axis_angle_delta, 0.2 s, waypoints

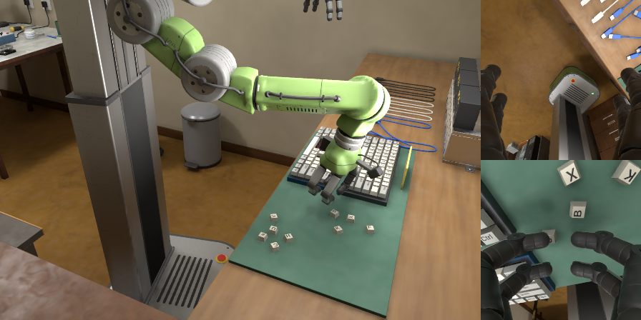R 484 -181 841, -16 11 -98, -53 -85 -1, 20, tips 18 -18 131, 18 18 131, -18 18 131, -18 -18 130. L 424 476 1116, 0 0 -100, 56 -83 0, 126, tips 18 74 147, 18 -74 147, -18 -74 147, -18 74 147. Base. Camera 429 -938 1378, -17 84 -52, 98 20 0

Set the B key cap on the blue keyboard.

right position: 0.2 -2.3 -1.7; rotation: -0.13 0.20 -0.97 2.8; gripper: 2.0; thumb: 0.0 0.0 0.0; index: 0.0 0.0 0.0; middle: 0.0 0.0 0.0; ring: 0.0 0.0 0.0
left position: 0.0 0.0 0.0
base: 0.0 0.0 0.0
